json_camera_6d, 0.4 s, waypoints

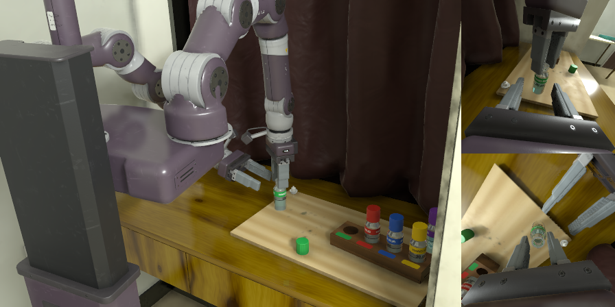R 136 73 1411, 5 91 41, -24 -39 89, 37. L 89 75 1458, 81 42 -40, -56 38 -73, 57. Base. Camera 770, -6 -91 -42
{"right": {"position": [0.136, 0.073, 1.411], "rotation": [-0.969, 0.142, -0.201, -0.242, -0.389, 0.889], "gripper": 0.037}, "left": {"position": [0.089, 0.075, 1.458], "rotation": [0.159, -0.823, -0.545, -0.563, 0.378, -0.735], "gripper": 0.057}, "base": [0.000, 0.000, 0.000]}

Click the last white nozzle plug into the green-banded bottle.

{"right": {"position": [0.137, 0.051, 1.408], "rotation": [-0.969, 0.144, -0.200, -0.241, -0.388, 0.889], "gripper": 0.037}, "left": {"position": [0.089, 0.075, 1.458], "rotation": [0.159, -0.823, -0.546, -0.563, 0.378, -0.735], "gripper": 0.057}, "base": [0.000, 0.000, 0.000]}
